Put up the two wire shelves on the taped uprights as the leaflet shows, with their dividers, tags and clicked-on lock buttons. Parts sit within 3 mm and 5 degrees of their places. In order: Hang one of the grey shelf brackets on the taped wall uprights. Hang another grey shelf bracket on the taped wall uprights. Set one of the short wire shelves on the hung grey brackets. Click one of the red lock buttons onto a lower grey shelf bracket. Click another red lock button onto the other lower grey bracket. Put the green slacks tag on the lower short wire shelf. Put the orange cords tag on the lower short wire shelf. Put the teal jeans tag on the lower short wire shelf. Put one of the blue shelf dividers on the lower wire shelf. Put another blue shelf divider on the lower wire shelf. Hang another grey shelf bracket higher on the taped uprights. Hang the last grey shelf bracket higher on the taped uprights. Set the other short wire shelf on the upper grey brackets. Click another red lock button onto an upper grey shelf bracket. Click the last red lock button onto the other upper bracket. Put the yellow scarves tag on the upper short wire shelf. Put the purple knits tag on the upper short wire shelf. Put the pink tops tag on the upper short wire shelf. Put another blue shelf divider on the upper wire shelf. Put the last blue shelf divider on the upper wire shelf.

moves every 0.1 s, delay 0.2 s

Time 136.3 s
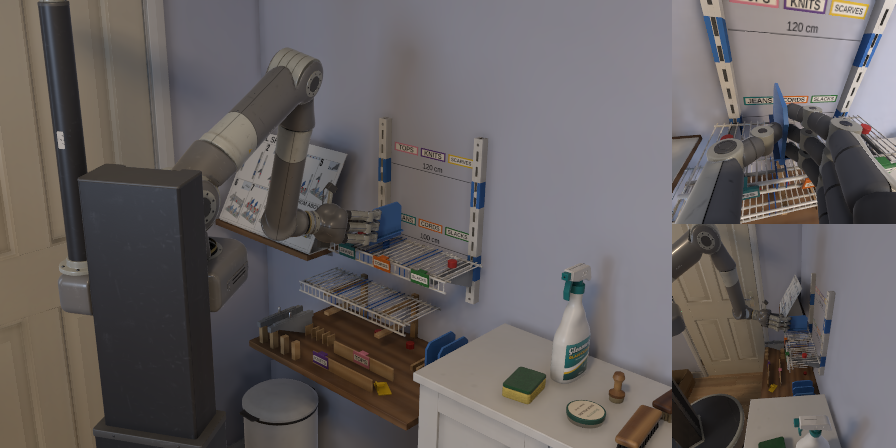C519 R521682770583520553554499416000t500487676i530510678m500510678r470511678e476575705

R502511502
R500511500
R499510500
R500506500
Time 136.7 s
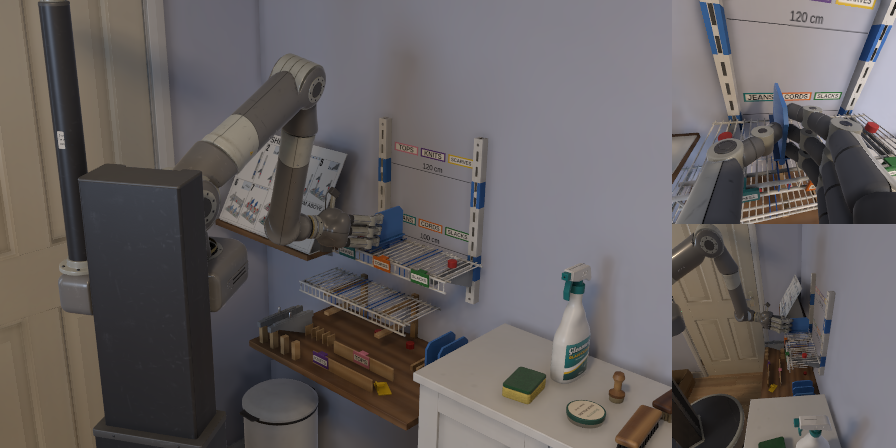C519 R522687771582520553555499416000t500487676i530510678m500510678r470511678e478579708

hold
hold
hold
R500500500t500520490i500490496m500487495r500488495
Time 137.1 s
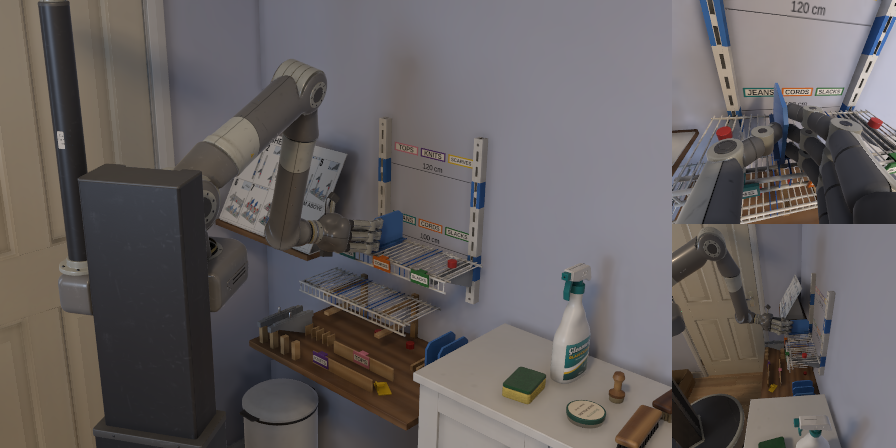C519 R522689771582520553555499416000t500487676i530510678m500510678r470511678e478581708

Rt500507497i500496498m500496498r500496498
Rt500499500i500501500m500501500r500501500
Rt500498500i500502500m500502500r500502500
Rt500497500i500503500m500503500r500503500
Rt500496500i500504500m500504500r500504500
Rt500495500i500505500m500506500r500505500
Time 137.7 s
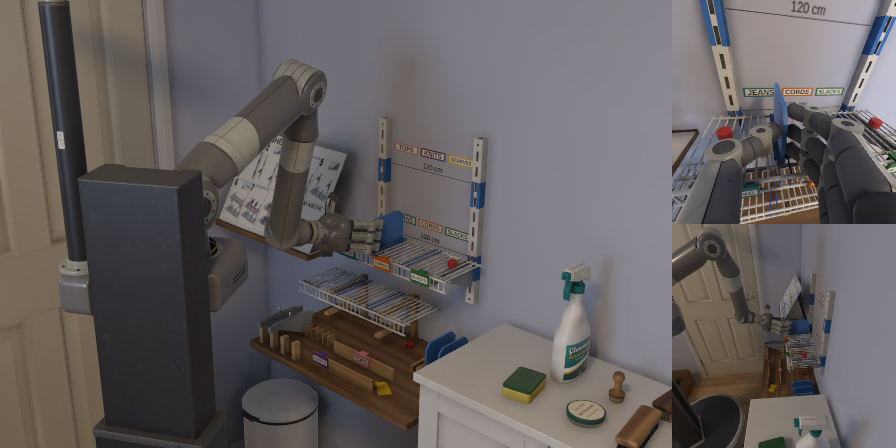C519 R522689771582520553555499416005t500484676i530512678m500512679r470513678e478581708

Rt500497500i500505500
hold
hold
hold
